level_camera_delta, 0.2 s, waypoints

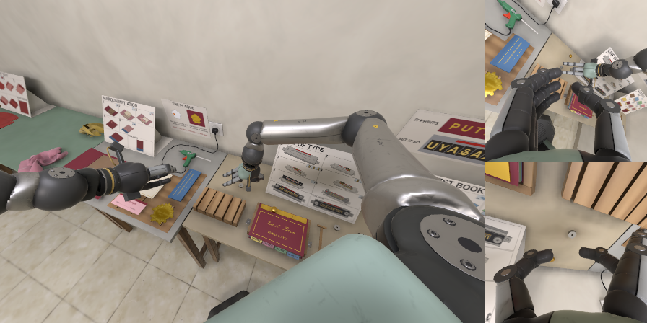R 19 634 479, -7 97 22, -100 -7 -4, 37, tips 0 -28 129, 23 100 132, 0 26 130, -23 101 131. L -227 396 332, 43 60 67, 84 -55 -5, 16, tips 0 18 144, 23 -16 147, 0 -16 147, -23 -16 146. Base. Head -26 46. Camera 757, 0 72 69, 100 0 0

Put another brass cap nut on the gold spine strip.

R535507598501501500499t500500500i500503497m500500500r500503498 L500500501500499499501t500501500i500500500m500499500r500500500 B499500500 E501500
